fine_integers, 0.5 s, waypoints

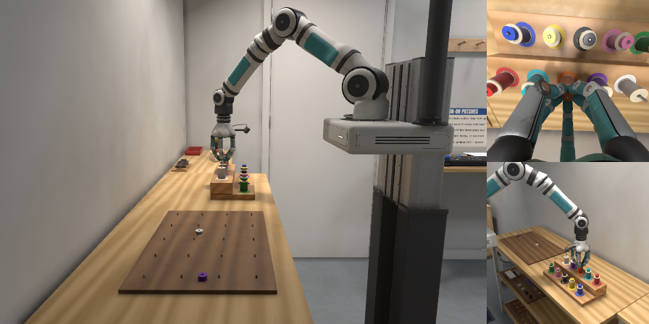R 524 -377 132, 0 0 -100, 78 63 0, 16, tips 0 -15 146, 14 -4 147, 9 13 147, -10 13 147, -15 -5 146. Base. Camera 455 1190 396, -1 -98 -18, -100 1 1
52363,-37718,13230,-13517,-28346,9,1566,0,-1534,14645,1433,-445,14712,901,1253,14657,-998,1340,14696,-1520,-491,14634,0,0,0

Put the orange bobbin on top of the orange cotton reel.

52363,-37718,13030,-13494,-28371,39,1680,0,-1647,14646,1536,-445,14710,913,1354,14660,-996,1442,14696,-1621,-494,14636,39,-36,0
